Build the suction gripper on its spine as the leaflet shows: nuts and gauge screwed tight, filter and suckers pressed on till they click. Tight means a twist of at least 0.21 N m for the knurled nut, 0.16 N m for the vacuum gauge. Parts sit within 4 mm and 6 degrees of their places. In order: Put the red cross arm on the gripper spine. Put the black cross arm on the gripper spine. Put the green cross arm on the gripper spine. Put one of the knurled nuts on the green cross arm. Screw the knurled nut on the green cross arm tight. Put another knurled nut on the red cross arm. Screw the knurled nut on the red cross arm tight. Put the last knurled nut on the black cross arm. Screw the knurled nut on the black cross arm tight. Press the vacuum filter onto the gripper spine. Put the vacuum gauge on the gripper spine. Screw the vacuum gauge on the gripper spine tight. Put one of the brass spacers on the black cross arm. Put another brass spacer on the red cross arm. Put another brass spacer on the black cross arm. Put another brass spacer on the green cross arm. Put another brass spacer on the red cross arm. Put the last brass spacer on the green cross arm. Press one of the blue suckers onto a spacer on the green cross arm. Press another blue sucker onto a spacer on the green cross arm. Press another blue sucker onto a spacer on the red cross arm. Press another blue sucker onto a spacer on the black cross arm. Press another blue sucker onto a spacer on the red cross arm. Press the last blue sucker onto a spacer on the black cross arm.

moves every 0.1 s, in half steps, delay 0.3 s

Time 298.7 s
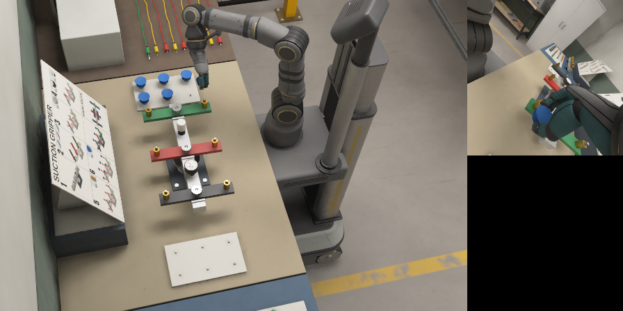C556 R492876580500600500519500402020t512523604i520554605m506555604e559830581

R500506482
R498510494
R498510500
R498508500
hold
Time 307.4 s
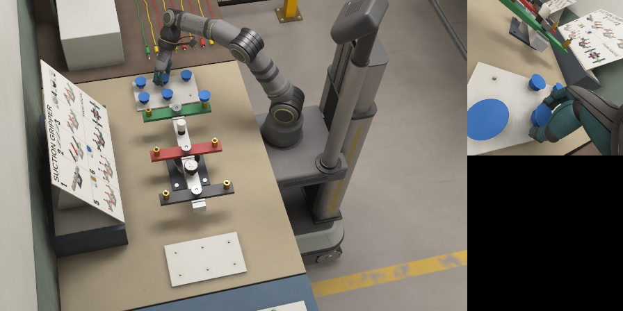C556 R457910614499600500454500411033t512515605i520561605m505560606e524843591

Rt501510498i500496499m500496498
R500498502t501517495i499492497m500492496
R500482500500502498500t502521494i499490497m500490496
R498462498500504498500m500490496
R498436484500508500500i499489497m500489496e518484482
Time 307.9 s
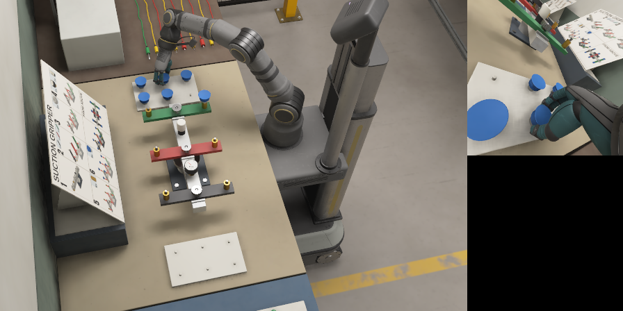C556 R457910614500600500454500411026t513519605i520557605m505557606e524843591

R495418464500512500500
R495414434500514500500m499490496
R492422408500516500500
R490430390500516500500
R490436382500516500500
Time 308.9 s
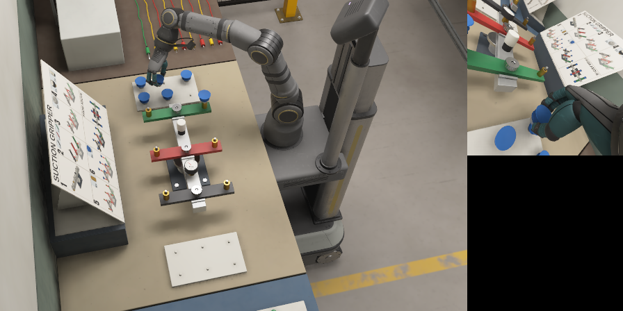C556 R455886590500600500440500420020t513522604i520554605m505554605e539834581

R482456404500512500500
R487474432498508502500
R491492460
R496504482498502500500
R498510494500502500500
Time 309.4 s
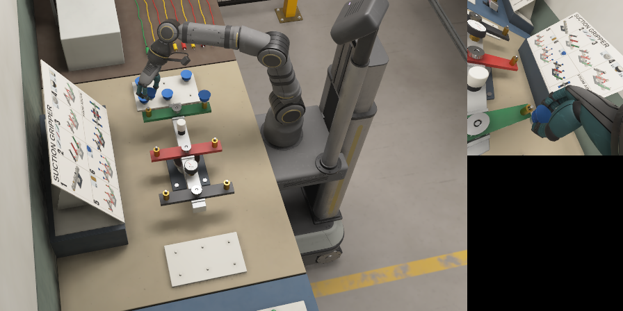C556 R451874566500600500432500427019t513522604i520554605m505554605e544832577

R498510500
hold
R498504502
hold
hold
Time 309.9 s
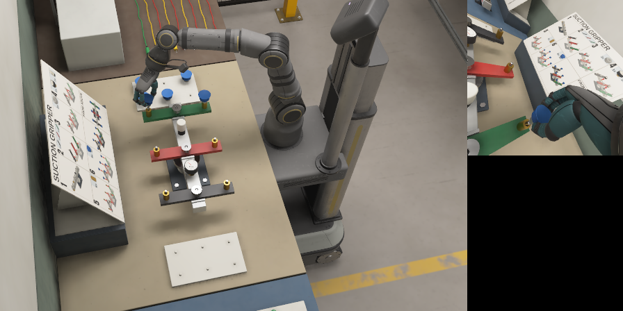C556 R450874560499600500430499429019t513522604i520554605m505554605e544832577

hold
R500500500
R500504500498500500500
R500506500
R498510502496500500500
R498512502
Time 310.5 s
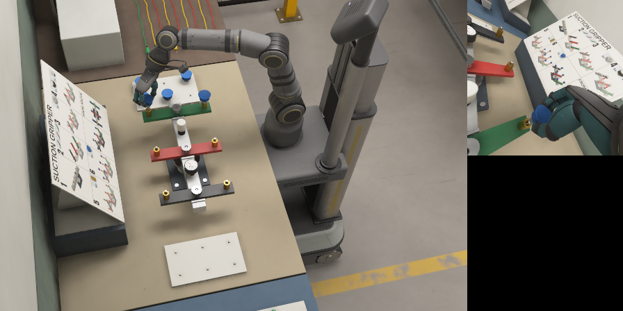C556 R450875560499600500430499429019t513522604i520554605m505554605e544832577

R498512502
R500512500
R500512500
R500512500
R500512500
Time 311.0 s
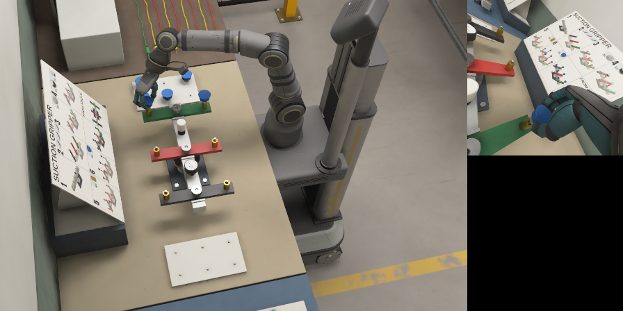C556 R449877560499600498430498429019t513522604i520554605m505554605e544832577

R500514500500500500500
hold
hold
R500502502
hold
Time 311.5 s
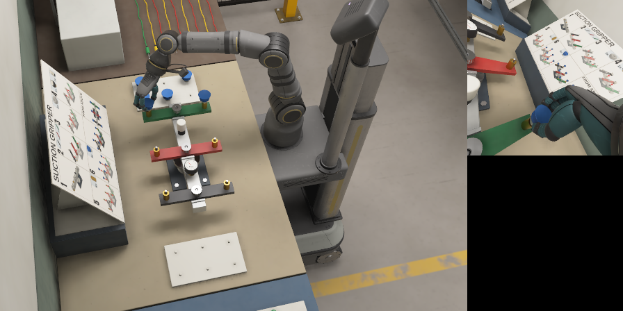C556 R449880560499600498430498429021t513522604i521555605m505555605e544832577

hold
R498506502t502521493i497489496
R498512500t503523493i497488497m500489496
R498516500t503524492i497488496
R498522500m500488496
R498524500
hold
R500514502
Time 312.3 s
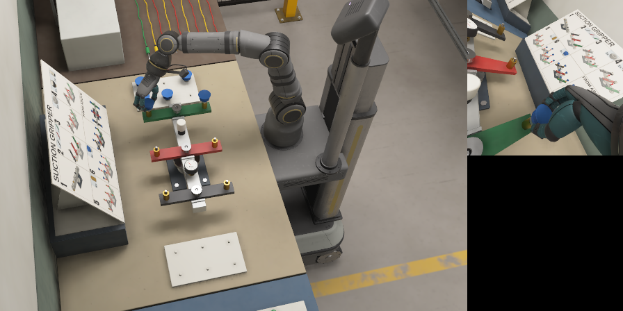C556 R450880560498600498430497429023t513520604i520556605m505556605e544832577

R500506500
R498500500
R498494500
R500494500
hold
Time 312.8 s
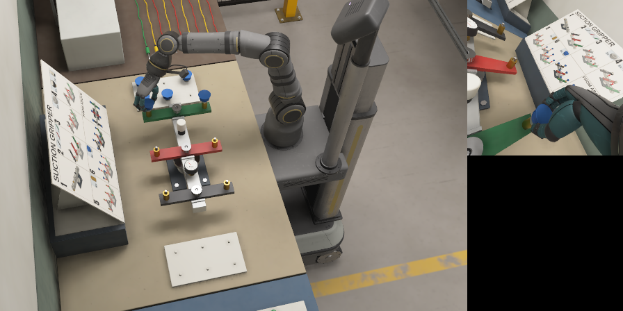C556 R450880560498600498430497429024t513520604i519557605m505556605e544832577

hold
R500496500t501518495i499491498m500491496
R500498500t500506499i500497500m500497499
Rt500499500i500501500m500501500
Rt500499500m500501500
Rt500499500i500502500m500502500
Rt500498500i500502500m500502500
Rt500495500i500506500m500507500
Rt500491500i500510500m500510500
Rt500493500i500507500
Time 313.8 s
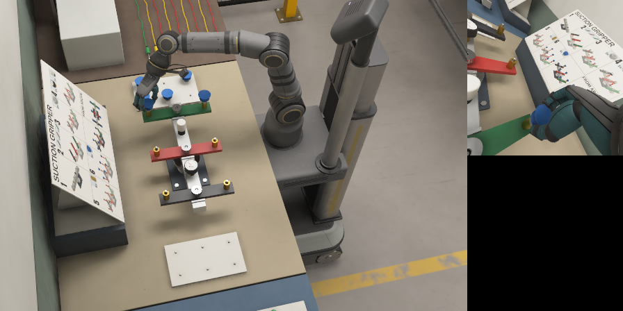C556 R450880560499600498430498429028t513518604i520559605m505558606e544832577

Rt500496500i500504500
Rt500499500
hold
hold
hold
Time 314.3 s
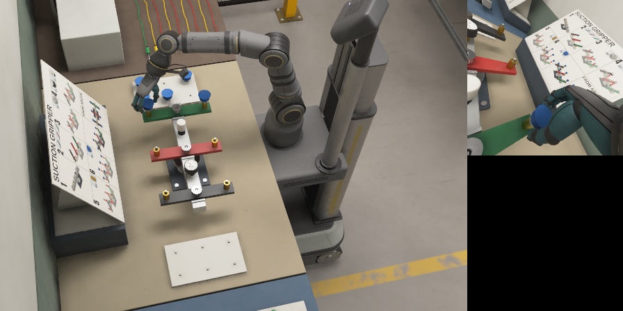C556 R450880560499600498430498429046t513510605i520568605m505569606e544832577

hold
R498486502
R498468502
R498450510
R496442522500504500500i500501500
R491458552500508500500t500498500i500503500m500502499
R483484584500514498500
R478516608502518498500
R476538618502522498500
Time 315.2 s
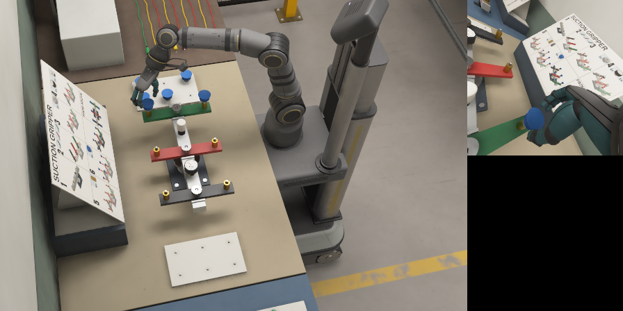C556 R449871562499600498429498430047t513510605i520568605m505569606e543832577

R474556616502522500500
R474570614502522500500
R474580606502522500500
R472586601502524498500
R474588592502520498500
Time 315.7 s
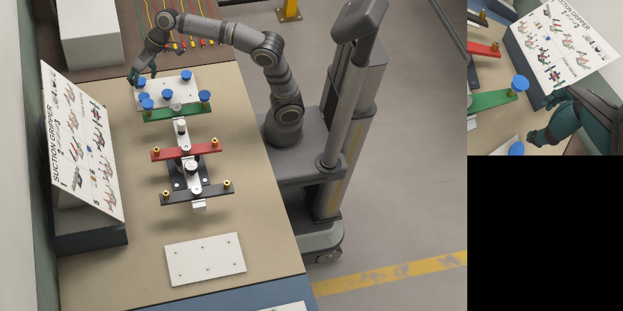C556 R445875583500600499421499439050t513508605i520571605m505571605e539834579

R473586584502514500500
R479576566
R487562542
R494542520500502500500e480512502
R498526508
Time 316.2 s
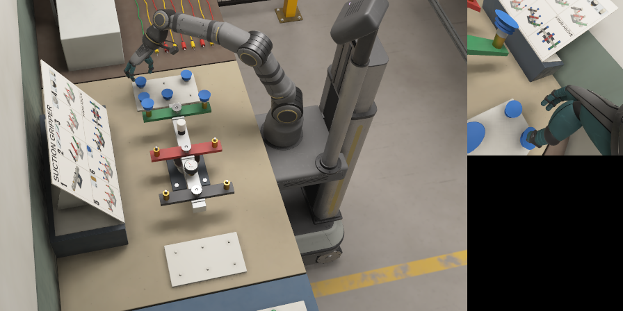C556 R439893604501600500413500451050t513508605i520571605m505571605e529838584

R498514502
R500508500
R500504500
hold
hold
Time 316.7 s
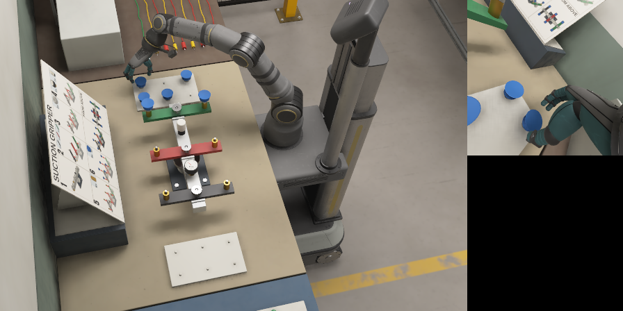C556 R438903610500600500412500453050t513508605i520571605m505571605e525841585

R500516500
R500530498t500503500i500497500m500498500
R500540500t500505500i500495500m500495500
R500536500t500505500
R500526500t500505500i500495500m500495500
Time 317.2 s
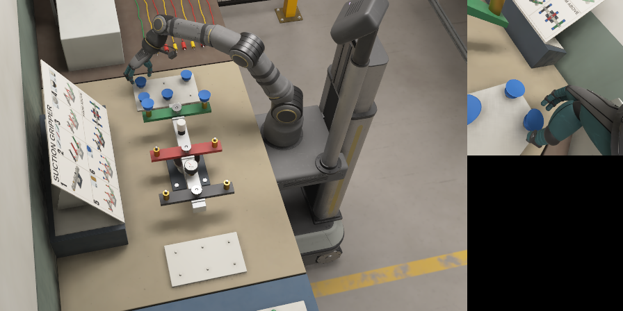C556 R438905610500600500412500453050t513508605i520571605m505571605e525841585

Rt500504500i500495500m500496500
Rt500504500i500495500m500496500
Rt500504500i500495500m501496500
Rt500504500i500495500m501496500
Rt500504500i500495500m500496500
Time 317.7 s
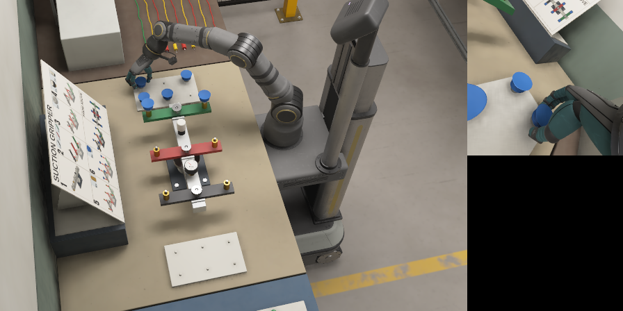C556 R438911610500600500412500453036t513515605i520563605m505564605e523842585

Rt500504500i500494500m500496500
Rt500499500i500499500m500496501
Rt500502499i500498499m499500500
R500496500t501510498i499495499m500497499
R500482500t501517496i499491498m500494497
R500462500t501515497
